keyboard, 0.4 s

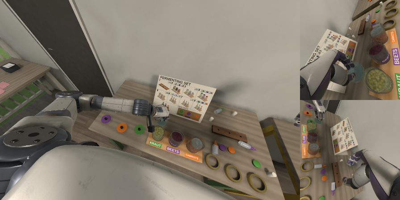R 567 341 132, 0 100 0, -50 0 87, 44, tips 15 17 124, 24 76 125, 6 77 125, -10 40 66, -21 39 60. L 76 569 287, 8 99 10, -95 10 -29, 14, tips 15 -31 124, 24 -60 125, 7 -60 125, -10 -42 56, -22 -42 51. Base. Head 20 52. Camera 768, 0 79 61, 100 0 0

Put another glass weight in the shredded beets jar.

L> d70 r10 s54 e4 x14
